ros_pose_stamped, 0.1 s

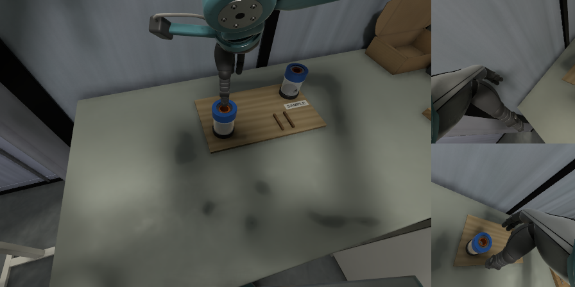R 498 -56 1023, -1 -1 -100, 96 -30 0, 84, tips 15 -3 124, 21 96 126, 4 96 125. L 526 251 1263, 0 0 -100, -100 0 0, 96, tips 15 12 123, 21 -106 124, 4 -106 125. Camera 169 -5 1281, 57 -4 -82, -7 -100 0
right_pose: {position: {x: 0.4976, y: -0.0558, z: 1.0226}, orientation: {x: 0.805, y: 0.594, z: -0.005, w: 0.000}}
right_gripper: {position: 0.0844}
right_thumb: {thumb_x: 0.0148, thumb_y: -0.0032, thumb_z: 0.1243}
right_index: {index_x: 0.0210, index_y: 0.0961, index_z: 0.1257}
right_middle: {middle_x: 0.0041, middle_y: 0.0963, middle_z: 0.1252}
left_pose: {position: {x: 0.5262, y: 0.2514, z: 1.2635}, orientation: {x: 0.707, y: -0.707, z: 0.000, w: 0.000}}
left_gripper: {position: 0.0960}
left_thumb: {thumb_x: 0.0152, thumb_y: 0.0120, thumb_z: 0.1231}
left_index: {index_x: 0.0212, index_y: -0.1057, index_z: 0.1242}
left_middle: {middle_x: 0.0041, middle_y: -0.1062, middle_z: 0.1253}

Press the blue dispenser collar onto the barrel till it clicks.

right_pose: {position: {x: 0.4935, y: -0.0576, z: 1.0296}, orientation: {x: 0.805, y: 0.593, z: -0.006, w: 0.001}}
right_gripper: {position: 0.0847}
right_thumb: {thumb_x: 0.0149, thumb_y: -0.0035, thumb_z: 0.1244}
right_index: {index_x: 0.0210, index_y: 0.0959, index_z: 0.1257}
right_middle: {middle_x: 0.0037, middle_y: 0.0959, middle_z: 0.1252}
left_pose: {position: {x: 0.5265, y: 0.2516, z: 1.2633}, orientation: {x: 0.707, y: -0.707, z: 0.000, w: 0.000}}
